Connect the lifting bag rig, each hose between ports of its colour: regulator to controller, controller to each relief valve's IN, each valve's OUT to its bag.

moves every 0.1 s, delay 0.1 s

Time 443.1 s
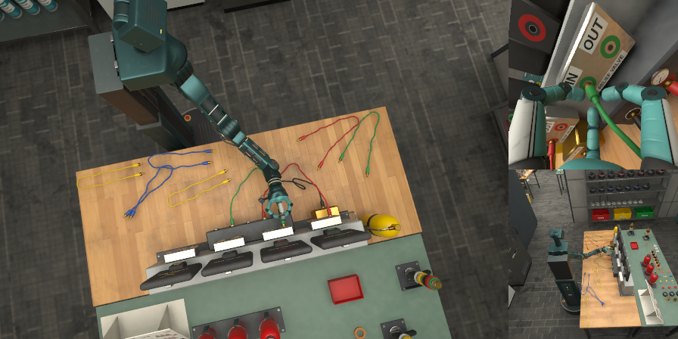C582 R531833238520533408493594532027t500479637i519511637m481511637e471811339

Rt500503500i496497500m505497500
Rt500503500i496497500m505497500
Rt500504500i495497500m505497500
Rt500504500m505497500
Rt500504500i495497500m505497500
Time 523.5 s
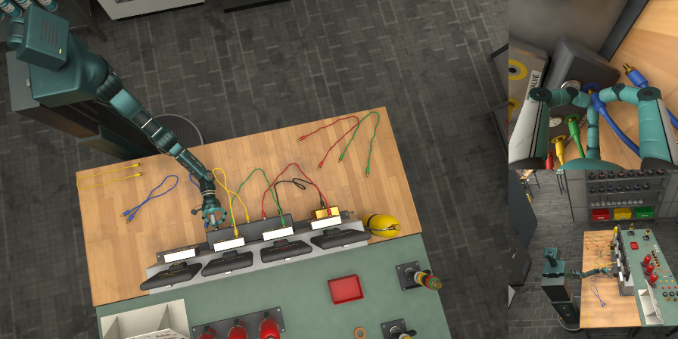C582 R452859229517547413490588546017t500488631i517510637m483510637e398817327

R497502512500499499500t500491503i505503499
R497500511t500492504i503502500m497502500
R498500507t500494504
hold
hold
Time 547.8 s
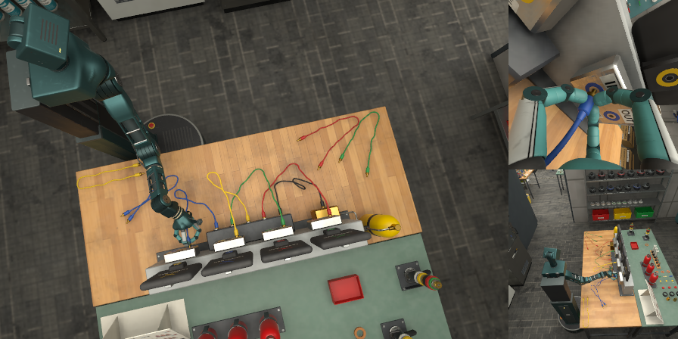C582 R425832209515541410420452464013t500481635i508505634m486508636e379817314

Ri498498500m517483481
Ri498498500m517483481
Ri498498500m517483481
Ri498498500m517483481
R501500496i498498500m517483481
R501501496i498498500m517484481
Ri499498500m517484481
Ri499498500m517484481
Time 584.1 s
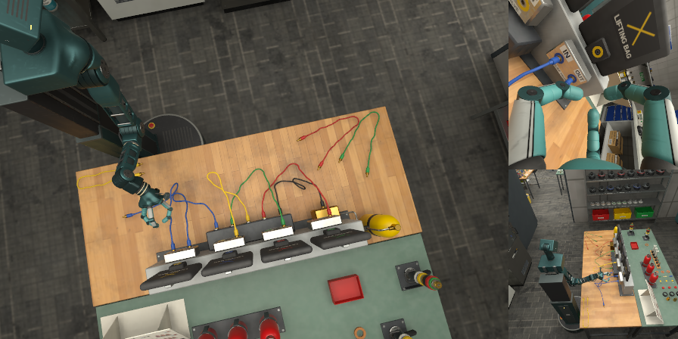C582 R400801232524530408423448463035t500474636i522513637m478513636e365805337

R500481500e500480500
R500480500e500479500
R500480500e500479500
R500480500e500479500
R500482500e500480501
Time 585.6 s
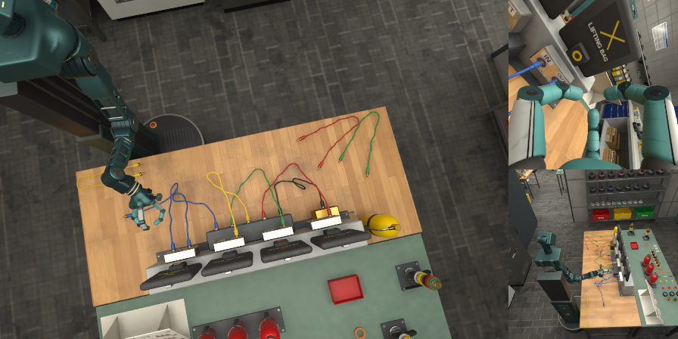C582 R396785230520530407421449466035t500474636i522513637m478513636e365787337

R500500499 B514499454
B517499447
B519499441
B521499435
B523498429
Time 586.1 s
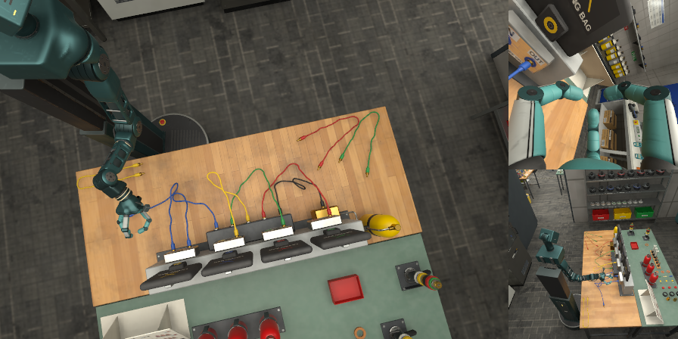C582 R378785223502530405416449482035t500474636i522513637m478513636e369787334

B524498426
R500500500 B525498424
B525498422
B526498420
B526498419
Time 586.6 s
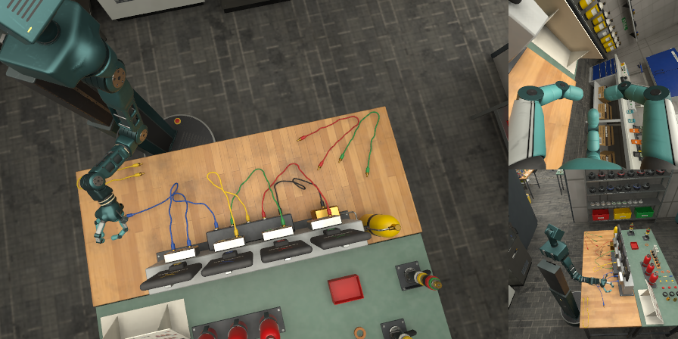C582 R351785219474530408415448507035t500474636i522513637m478513636e374787329

B526498420
B525498422
B525498425
B523498428
B522498433
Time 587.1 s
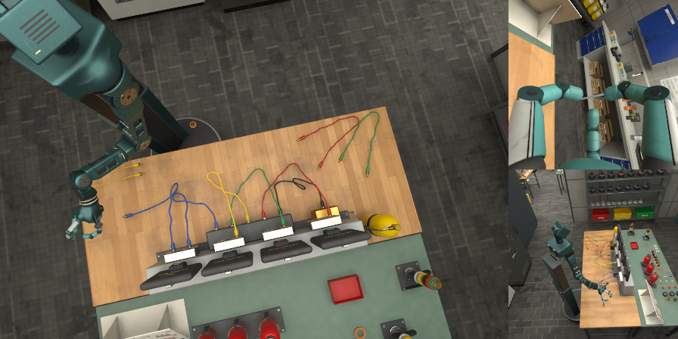C582 R324785223448530420421448532035t500474636i522513637m478513636e378787321

B520498439
B518499445
B515499452
B513499458
R500500500 B511499466
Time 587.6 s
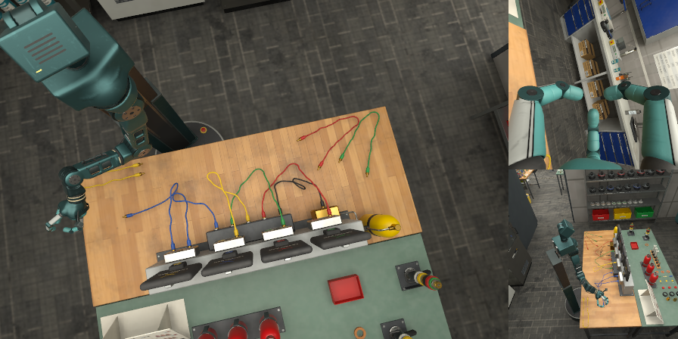C582 R305785231432530433429448548035t500474636i522513637m478513636e379787315

B508499475
B505499484
R501499500 B502499492
hold
hold
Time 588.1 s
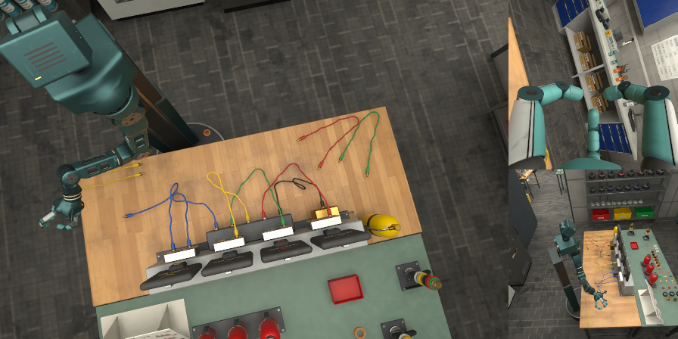C582 R300785234428530438433448553035t500474636i522513637m478513636e379787313

hold
hold
hold
R502508504504495502500 B500500500
R504516509508490504500
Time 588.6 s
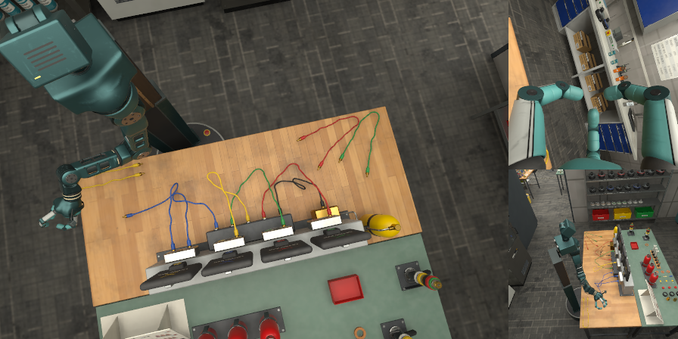C582 R300785235428530437433448552035t500474636i522513637m478513636e379787313

R508525513511484506500
R511531516513480507500
R514533518513477507500
R515534518512476507500
R516535519511476507500
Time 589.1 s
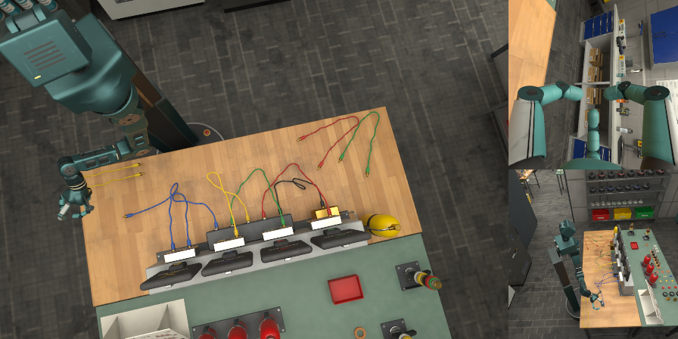C582 R306800242449537423428432514035t500474636i522513637m478513636e380788316

R516536519511476506500
R515537519511476506500
R514536520511476507500
R513535521511476507500
R513534521512476507500
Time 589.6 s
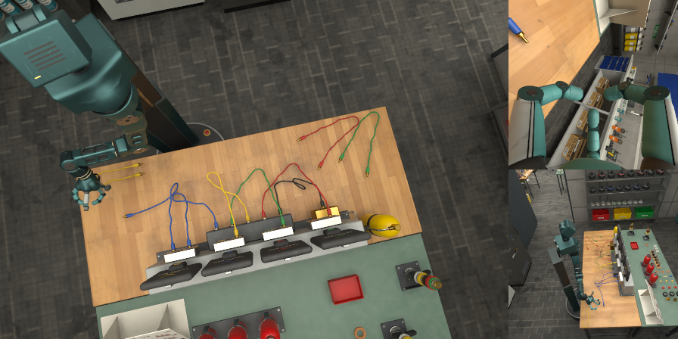C582 R315821253481549415442425469035t500474636i522513637m478513636e378787318

R513531521512476506500
R513528522512475505500
R512525523512475504500
R511523524512476503500
R511520524512476502500
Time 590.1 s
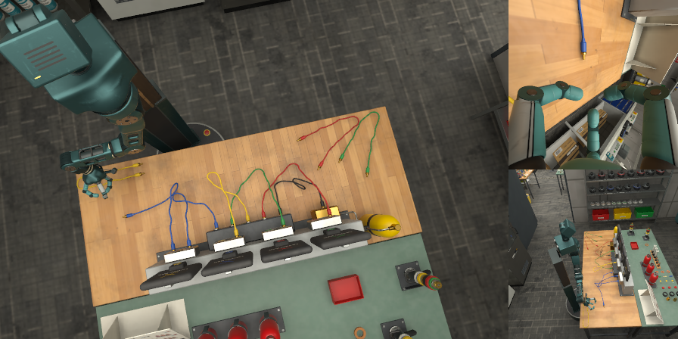C582 R323837266513566426473431433035t500474636i522513637m478513636e374786318

R511518525512475501500
R511517526513475500500
R510515527512476499500
R511515527512476498500
R511515527512475498500
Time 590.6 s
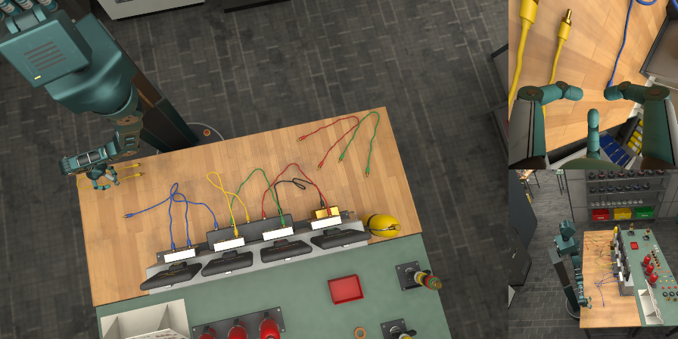C582 R329847281541580455509448415035t500474636i522513637m478513636e369784315

R510516527512475498500
R510516528512476497500
R510516527512476496500
R510515526511476496500
R508512521509480497500
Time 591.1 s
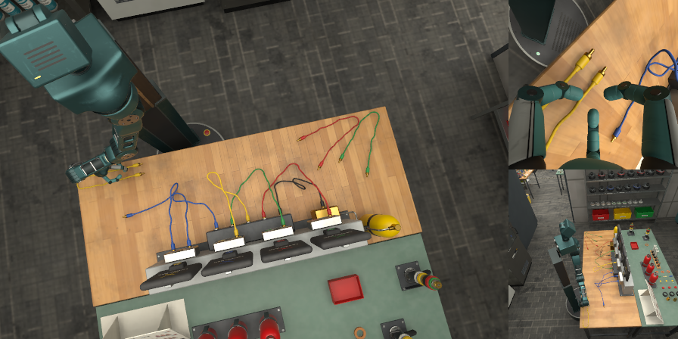C582 R335856298557582497546465418035t500474636i522513637m478513636e367783312

R505508516507486498500
R502503508503493499500
hold
hold
R500500500
R502502501
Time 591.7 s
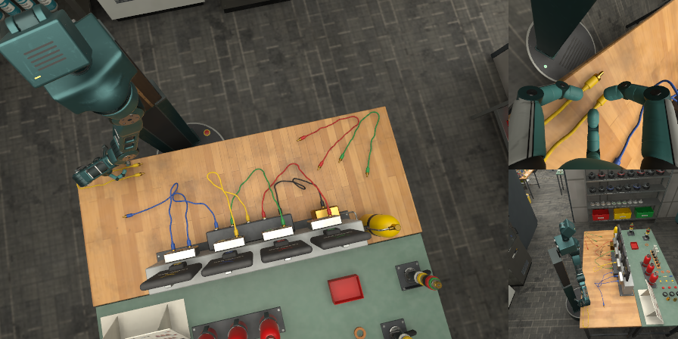C582 R337859304559580514559469425035t500474636i522513637m478513636e368783310

R509511503
R516519506501500500500
R517521507
R515519506
R511513504
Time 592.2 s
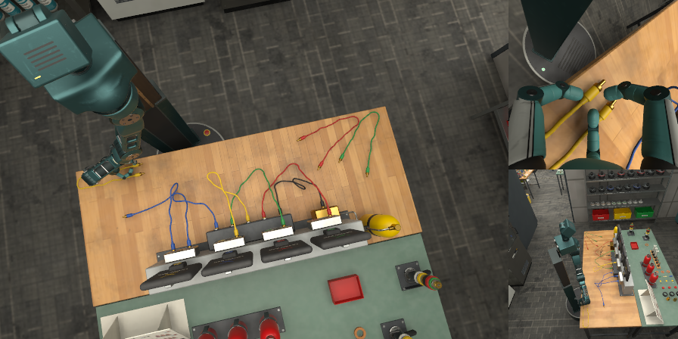C582 R343867306559579514559470425035t500474636i522513637m478513636e371784311

R506508502
R503504501
hold
hold
R502502500t500502500i497499500m502499501
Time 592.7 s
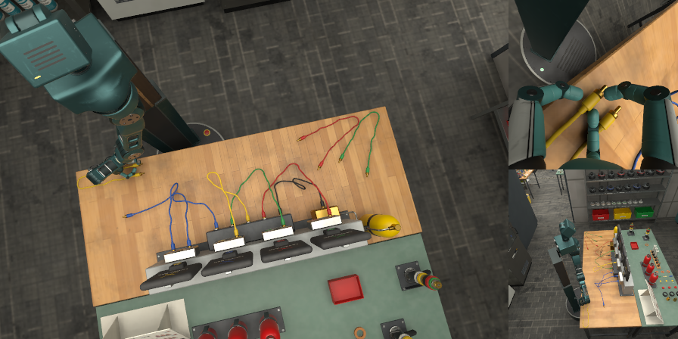C582 R345870307558580514559470425035t500474636i522513637m478513636e373785312

R503503500t500508500i493496500m507496501
R503503500t500503500i497498499m502499500
Rt500502498i496498497m503498498
R503504501t500504497i494496496m506497496
R503504501t500505497i493496496m507496496
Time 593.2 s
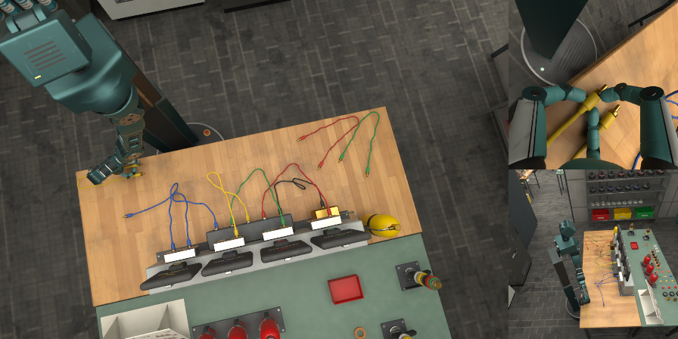C582 R345870307558580514559470425025t500479635i517510635m482510635e373785312

hold
Rt500504499
R503499500i497498499m505497498
R503495500
R502489500t500505498i498499500m506496497
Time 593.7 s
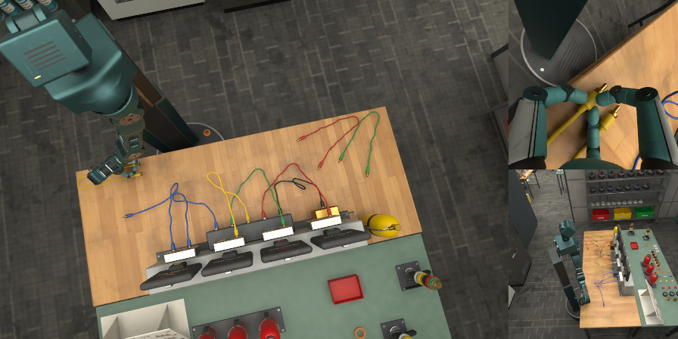C582 R346870307558580514559470425016t500482635i511506632m485509634e373785312

R500485500t500503499i501500502m504497498
R500486501
R500488500
R500487500
R500486500
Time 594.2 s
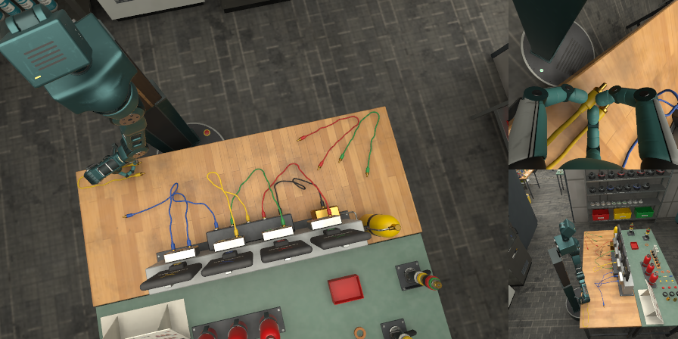C582 R346863307559580514559470425016t500482635i511506633m485509635e376786314

R500491500
hold
hold
hold
R499496492495504499500t500504498i499500500m506496496
R498492482489508497500t500506497i497498498m508495494
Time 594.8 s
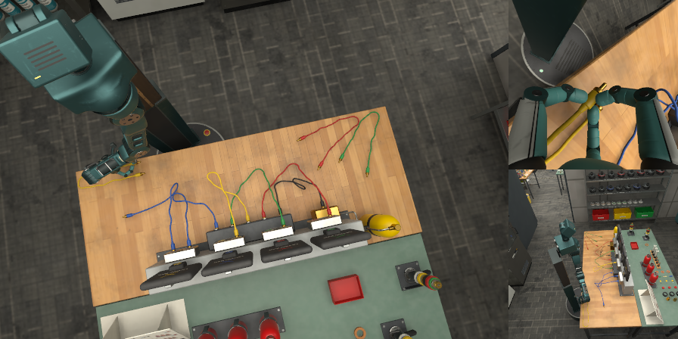C582 R346860307559580514559470425016t500482635i511506633m485509635e378787315

R495487472484512496500i496498498m509494494
R491480466480516496500t500508496i495498498m510494494
R487473464477517496500
R482467464476516498500t500509495m511493492
R477462465477514501500t500510494i497498499m513492490
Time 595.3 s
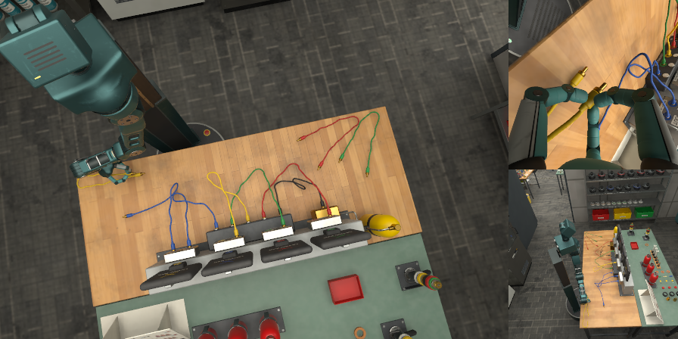C582 R343851291563574475538443427013t500482636i508505632m485509636e374786316

R474458468478513503500t500511493i496498499m514491488
R471455471479512506500m514490488
R470453474481512509500i497499500m514490488
R472451478484511511500i498499500m514490487
R473450481485511513500t500511492i498500501m514490487
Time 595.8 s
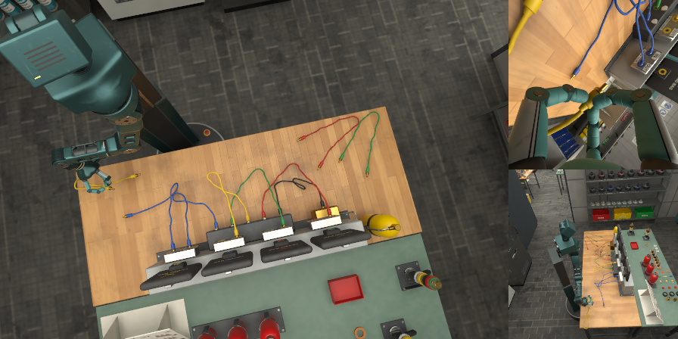C582 R328827272546560435529420447012t500483637i507504631m485509636e370785318

R476447483486511514500i499500501m514490487
R480445485486510514500m514489487
R484443487486510514500i499500502m514489487
R488442488485511514500i499501502m514489486
R494441489484511513500i499501502m514489486
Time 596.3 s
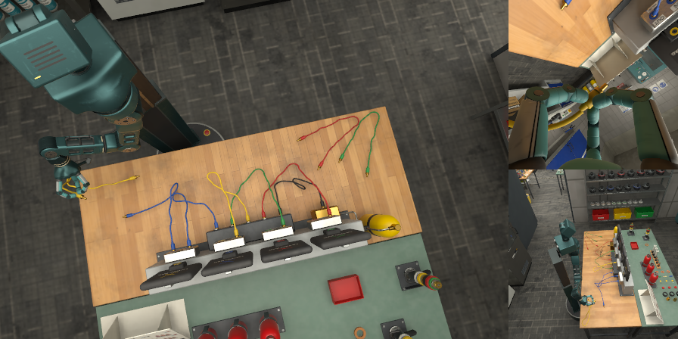C582 R315797263516548414541417462012t500483637i507504631m485509636e370785319

R499440489484511512500t500511491i499501502m514489486
R506441490483511510500i499501502m514489486
R512443490481511508500i499501502m514488486
R518449489479511503500i500501502m514488486
R523457486477511497500i500501503m514488486
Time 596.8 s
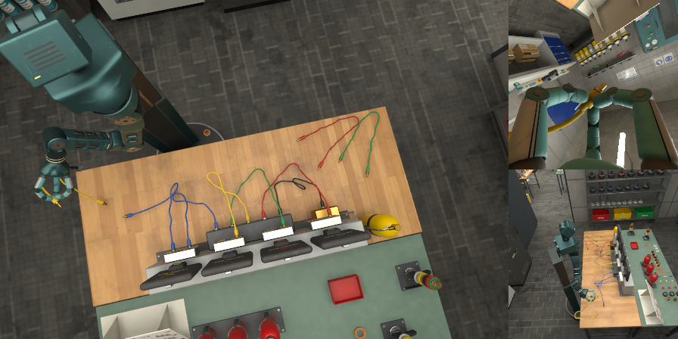C582 R315764256489520403552417477012t500483637i507504631m485509636e374786320

R532478479478508488500i500502503m514488486
R540499473482504481500i499501502m514488486
R546514472487500479500i498501500m514488486
R550522473490497479500i498500500m514488487
R551527477494496479500i498500500m514488487
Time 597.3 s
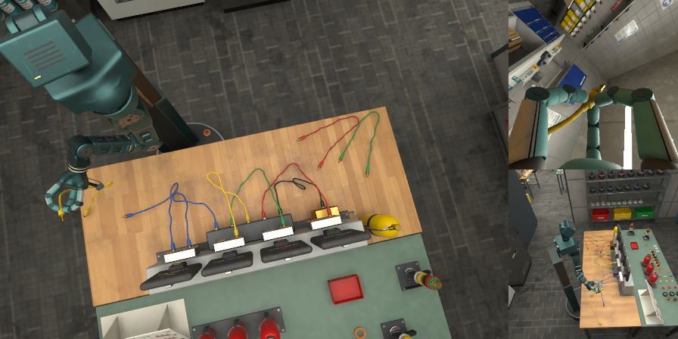C582 R333754245477490403528404503013t500483636i509505634m485509636e392790322

R553528481497495479500i498501500m514488486
R554528485499493481500i498501500m514488486
R554528487501492482500i498501500m514488486
R555526488502492483500i498501500m514488486
R556524489503491484500i498501500m514488486
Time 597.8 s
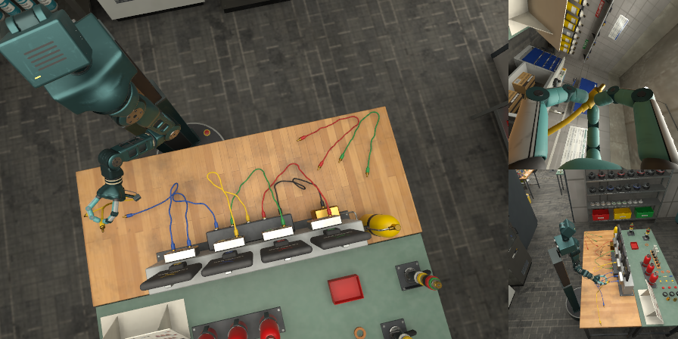C582 R363769235482492402490401510014t500483636i509505634m485509636e408790335

R557523490504489485500i498501500m514488486
R557523491506488487500i498501500m514488486
R556524493507487488500i498501500m514488486
R556526495508487489500i498501500m514488486
R555529497509487490500i498501500m514488486
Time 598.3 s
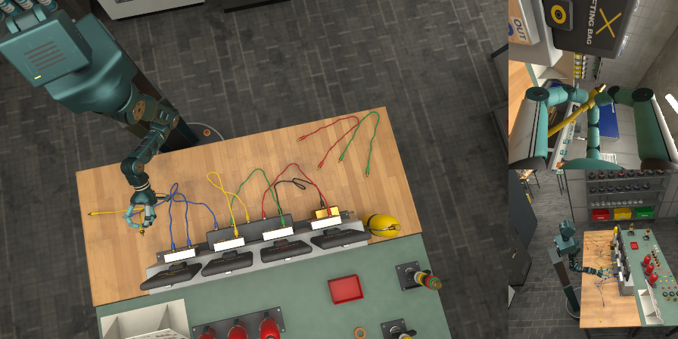C582 R394781230500503400463407497014t500483636i510506634m485509636e407788345

R554531499510488491500i498501500m514488486
R552533500511489492500i498501500m514488486
R551535501512490492500i498501501m514488486
R548537501513493491500i498501501m514488486
R547540500515496490500i498501500m514488485
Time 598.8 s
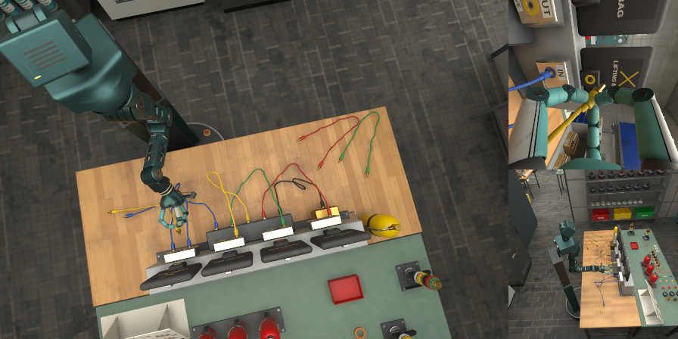C582 R424799230522520404451418472014t500483636i510506634m485509636e400789344

R545543496515500489500t499510492i498501500m514488486
R543545492515505488500i498501500m514488486
R542545488516509487500i498501500m514488486
R541544487516511487500i497501500m514488486
R534536490513510489500i497501500m514488486
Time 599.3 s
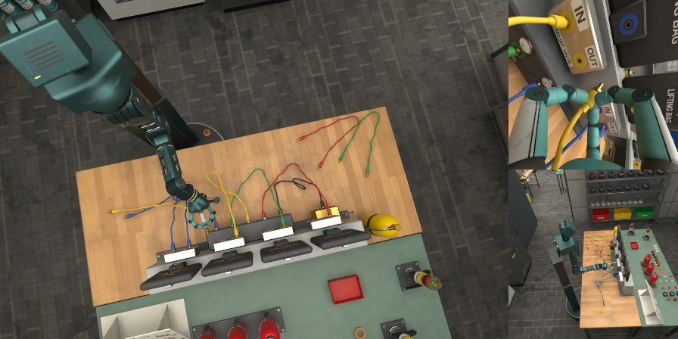C582 R448823228524540411433441455014t500483636i510506635m485509636e398790332

R524525494509508492500t499510493i497501500m514488486
R512513497505505495500i497501499m514488486
Ri497501499m514488486
Rt500509494i499503500m512489487
Rt500507495i500503500m510491490
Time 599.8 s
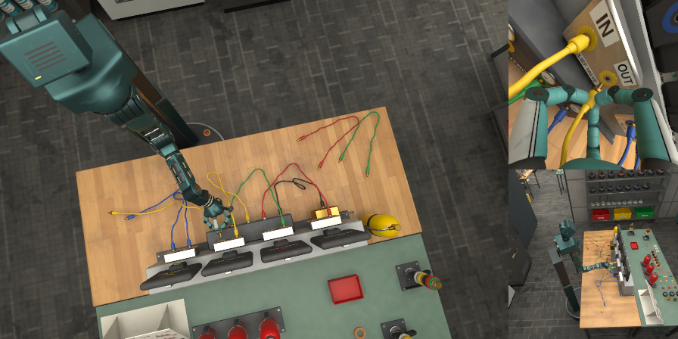C582 R459835225519550415421457457014t500483636i510506635m485509636e402791323

Ri500503500m510491490
R501498498t500507496i499502501m511490490
R501495496i499502500m511490489
R500495495i498502500m511490489
R500497495i498502500m511490489
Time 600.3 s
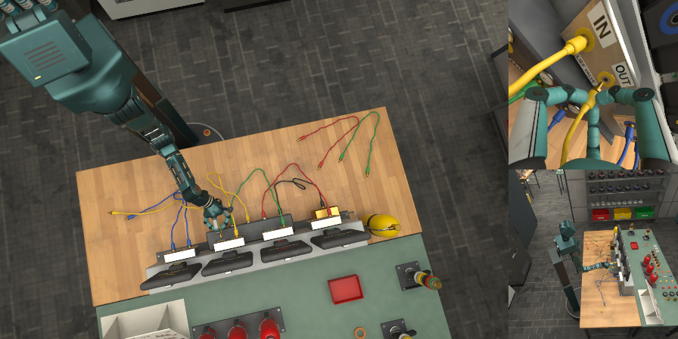C582 R459834224519550415421457457015t500482636i511506635m485509635e402791323

R501499495i498502500m511490489
R502500495i497501499m512490488
R501500495i498502500m511490489
R501500495i498502499m511490489
R501499496500502501500i498502499m511490489
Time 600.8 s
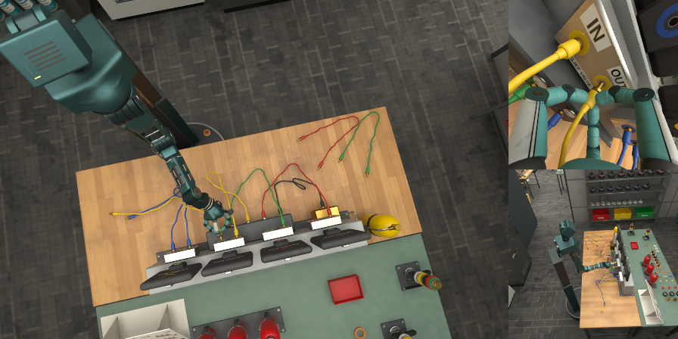C582 R459833221519550415421456457015t500482636i511506635m485509635e404790321

R502497497499504502500i497501499m512489489
R503496496497503501500t500509495i495500498m513489488
R503496496495501499500t500510494i493499497m514488487
R502497496494501499500i494500497m513488487
R501499497494500499500i494500498m512489489
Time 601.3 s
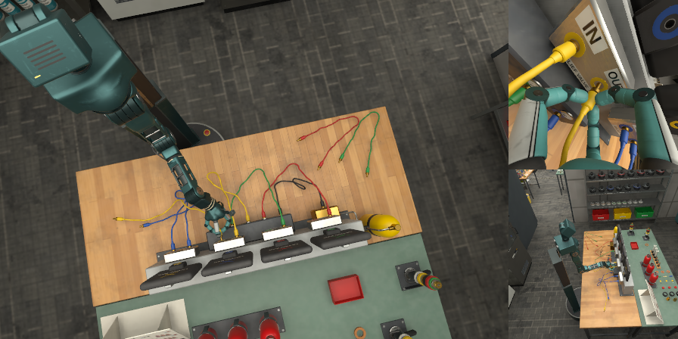C582 R460832221515547413420454461014t500482636i510506634m486508635e404790320

R501499497495500499500i495500499m512489489
Ri495500499m512489489
R501500498i495500499m512489489
Ri495500498m512489488
Ri495500498m512489489
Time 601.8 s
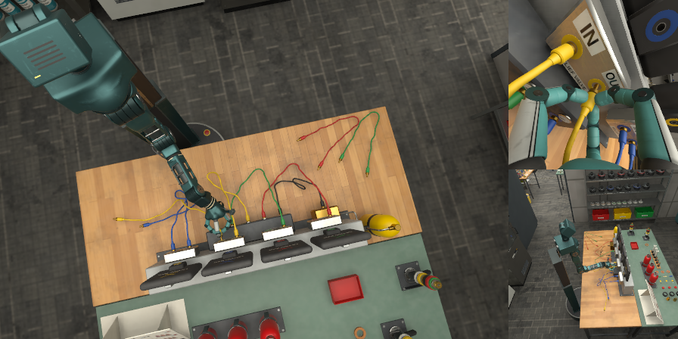C582 R460832220516541410419453464014t500482636i510506634m486508635e403790322

Ri495500498m512489489
Ri495500498m512489489
Ri495500498m512489489
R501498498t500515490i489497493m519485481
R502496499t499520485i483493486m524483473
R503495499500500500500t499520484i483493486m524483472
R503497498i484494489m524483473
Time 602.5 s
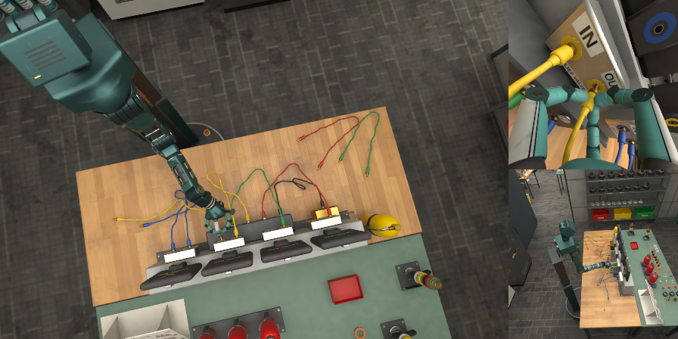C582 R460831220516541410419453464012t500482636i508505631m486508635e403791322

R502499496t499520484i488496494m522483475
R501501496t499517487i501504509m519484478
R501500496t499513491i514511518m515486483
R501500497t499512491i516512519m514486484
R500500498t499511491i514510515m512486484
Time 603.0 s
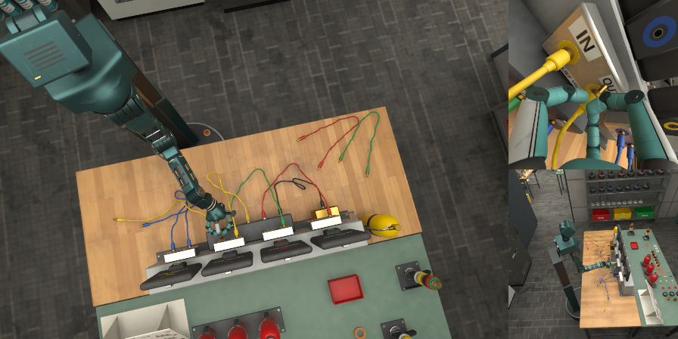C582 R461831218516541410420453464006t500483636i501500625m486508636e404790320

R500500498t499509493i510508512m511488487
Ri507506510m510489488
R501501498t500511491i504504509m512488485
Rt499514488i499502506m517486480
Rt499516487i496500504m519485478
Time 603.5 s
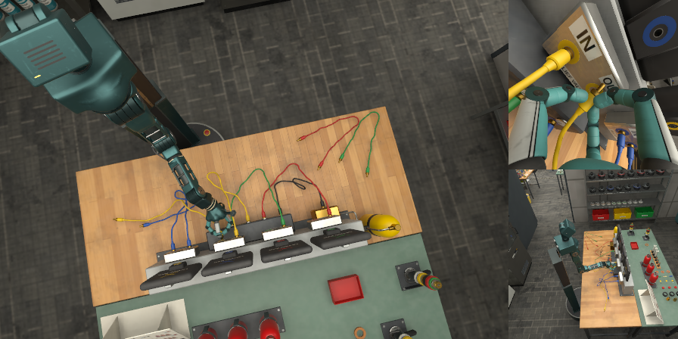C582 R461831219516541410420453464013t500482637i508505630m486508636e404790320

Rt499517486i495499504m519484477
Rt499518485i495499504m520484476
Rt499517486i497500505m519484477
Ri499502506m518485478
Rt499516486i502503508m517485479
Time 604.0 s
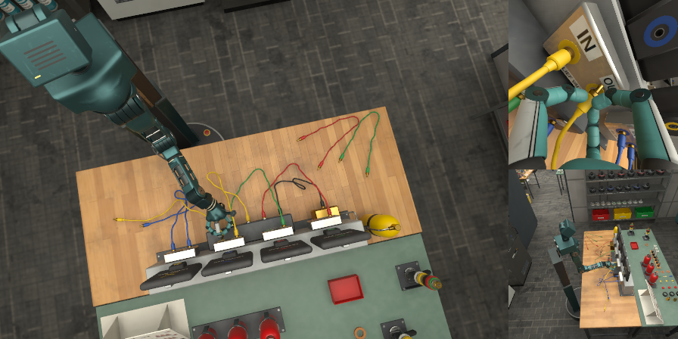C582 R461831219516541410420453464011t500482637i506503629m486508636e404790320

Rt499515487i503504509m515486481
Rt499514488i504504509m514486482
Ri504504508m514486482
Ri504503508m514486483
Ri502502507m514486483
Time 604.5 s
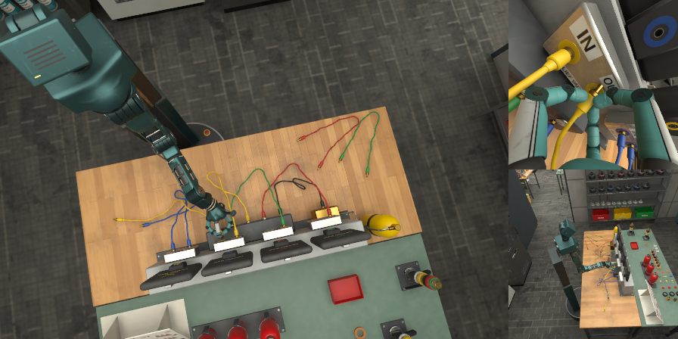C582 R461831219516541410420453464012t500482637i508505630m486508636e404790320

Rt499517486i500501506m518485478
Rt499518484i498500505m519484476
Ri497500504m519484476
Rt499517485i497500504m518485478
Ri497500504m517485479
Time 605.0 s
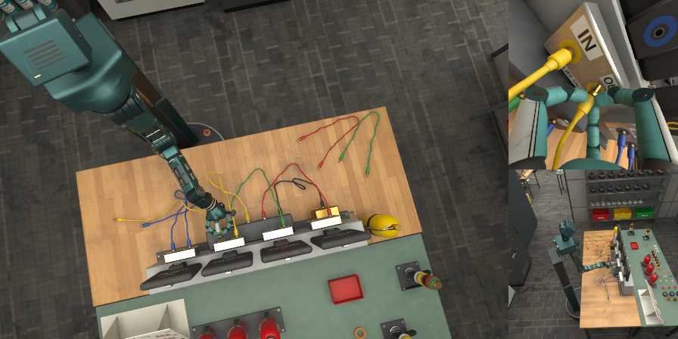C582 R461831219516541410420453464013t500482637i509505633m486508636e404790320

Ri497499503m517485479
Rt499516486i497500502m517485479
Ri498500502m516485480
Rt499516487m516485481
Ri498500502m515485481
Rt499515488i499500503m515486482
R500500499t499514489i499500503m514486484
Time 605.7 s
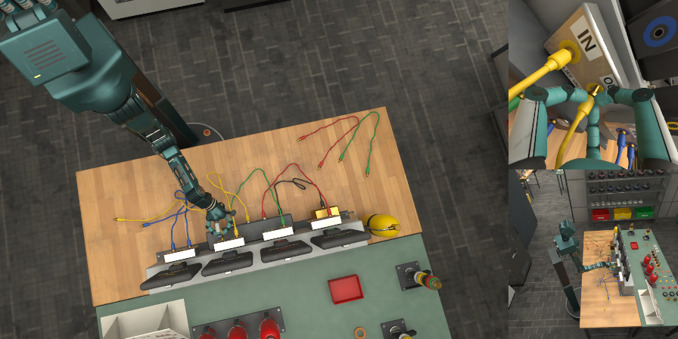C582 R461831219516541410420453464013t500482636i509505633m486508635e404790320

R499500502501501501500i499500503m513487484
R499504504503507504500t499513490i499500502m513487485
R499506504504513507500t500509493i500500499m509491490
R499505501503514507500t500509494i499500498m509491491
R499505499503512506500m508491491
